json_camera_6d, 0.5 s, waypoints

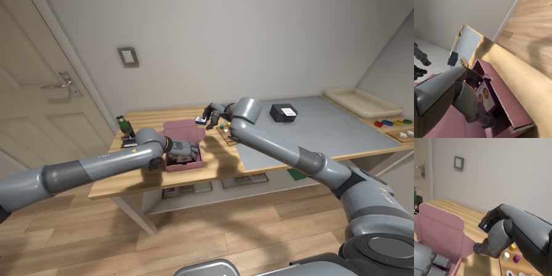R 2 -69 603, -45 52 72, -17 -85 51, 39, tips 17 19 124, 26 75 125, 6 74 125, -15 75 121. L -107 91 653, -6 42 91, -99 12 -12, 87, tips 16 5 123, 28 -98 125, 6 -98 125, -17 -97 121. Base. Head -10 43. Camera 535, 0 -73 -68
{"right": {"position": [0.002, -0.069, 0.603], "rotation": [-0.875, -0.112, -0.471, -0.165, -0.845, 0.508], "gripper": 0.039, "thumb": [0.017, 0.019, 0.124], "index": [0.026, 0.075, 0.125], "middle": [0.006, 0.074, 0.125], "ring": [-0.015, 0.075, 0.121]}, "left": {"position": [-0.107, 0.091, 0.653], "rotation": [0.160, 0.900, -0.406, -0.985, 0.120, -0.124], "gripper": 0.087, "thumb": [0.016, 0.005, 0.123], "index": [0.028, -0.098, 0.125], "middle": [0.006, -0.098, 0.125], "ring": [-0.017, -0.097, 0.121]}, "base": [0.000, 0.000, 0.000], "head": [-0.176, 0.751]}

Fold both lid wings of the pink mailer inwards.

{"right": {"position": [0.002, -0.069, 0.603], "rotation": [-0.875, -0.112, -0.471, -0.165, -0.845, 0.508], "gripper": 0.040, "thumb": [0.017, 0.019, 0.124], "index": [0.026, 0.075, 0.125], "middle": [0.006, 0.075, 0.125], "ring": [-0.015, 0.075, 0.121]}, "left": {"position": [-0.106, 0.075, 0.629], "rotation": [0.160, 0.900, -0.406, -0.985, 0.119, -0.124], "gripper": 0.087, "thumb": [0.016, 0.005, 0.123], "index": [0.028, -0.098, 0.125], "middle": [0.006, -0.098, 0.125], "ring": [-0.017, -0.098, 0.121]}, "base": [0.000, 0.000, 0.000], "head": [-0.175, 0.749]}
